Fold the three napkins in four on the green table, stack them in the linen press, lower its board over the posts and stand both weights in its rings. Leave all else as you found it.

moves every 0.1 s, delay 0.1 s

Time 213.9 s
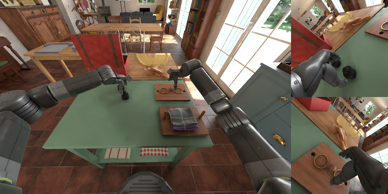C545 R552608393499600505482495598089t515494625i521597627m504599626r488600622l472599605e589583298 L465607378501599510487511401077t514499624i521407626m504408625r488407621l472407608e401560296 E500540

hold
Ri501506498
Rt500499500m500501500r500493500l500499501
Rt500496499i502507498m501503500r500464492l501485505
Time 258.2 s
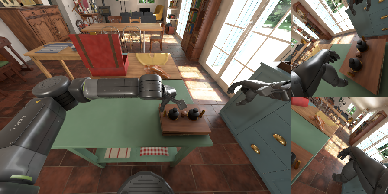C545 R613585334499598521499479598056t515511624i524582625m507582625r490540566l479539560e636575233 L525590331508599511439514422077t515499625i521408625m504407625r488407622l472406607e426554308 E500540

L443485505502485499500
L442492505502485499500e457496483
L443495506502485499500e457497480
L443496506502485499500e460498478
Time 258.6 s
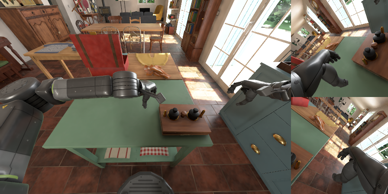C545 R613585334499598521499479598056t515511624i524582625m507582625r490540566l479539560e636576233 L504586334508598516456518412077t515499625i521408625m504407625r488407622l472406607e412553304 E500540

L446497505502486499500e463500477
L456497504502488500500
L470497503501492500500
L484499501501496500500
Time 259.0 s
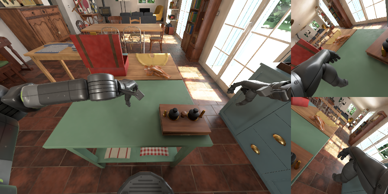C545 R614585335499598521499479598056t515511624i524582625m507582625r490540566l479539560e637576233 L485585336506598520473521406077t515499625i521408625m504407625r488407622l472406607e397553295 E500540

L493499500
hold
hold
hold
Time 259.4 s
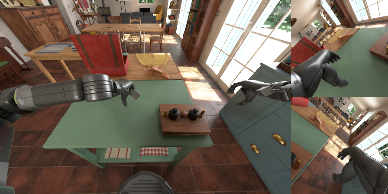C545 R614585335499598521499479598056t515511624i524582625m507582625r490540566l479539560e636576233 L482585337505598521475521406077t515499625i521408625m504407625r488407622l472406607e394553292 E500540

hold
hold
hold
hold
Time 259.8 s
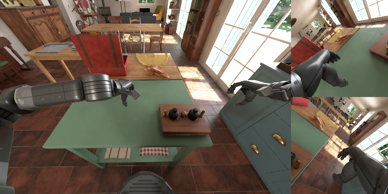C545 R614585335499598521499479598056t515511624i524582625m507582625r490540566l479539560e636576233 L482585337505598521475521406077t515499625i521408625m504407625r488407622l472406607e394553293 E500540

hold
hold
hold
hold
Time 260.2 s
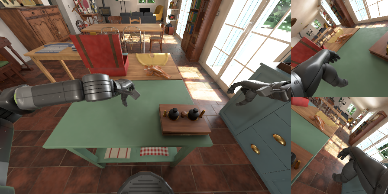C545 R614585335499598521499479598056t515511624i524582625m507582625r490540566l479539560e636576233 L482585337505598521475521406077t515499625i521408625m504407625r488407622l472406607e394553293 E500540

done
